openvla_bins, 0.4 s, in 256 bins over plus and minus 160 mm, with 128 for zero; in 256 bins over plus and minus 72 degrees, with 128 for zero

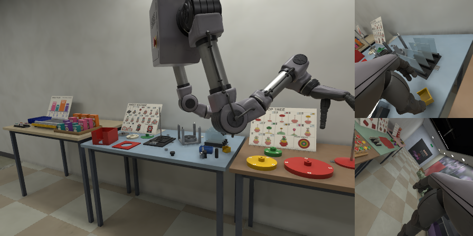R 548 13 697, 17 97 -18, 81 -24 -53, 96, tips 15 -12 123, 26 105 124, 5 106 125, -16 106 122, -40 102 103. L 341 110 1410, 18 94 29, 53 15 -84, 57, tips 15 -11 125, 24 -83 126, 5 -83 125, -11 -40 66, -27 -38 60. Base. Camera 524, -4 -98 -20

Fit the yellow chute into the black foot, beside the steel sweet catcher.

128 128 128 128 128 128 255 128 128 128 128 128 128 128 128 128 128 128 128 128 128 128 120 151 141 128 127 128 154 128 128 128 128 128 128 128 128 128 128 128 128 128 128 128 128 128 128
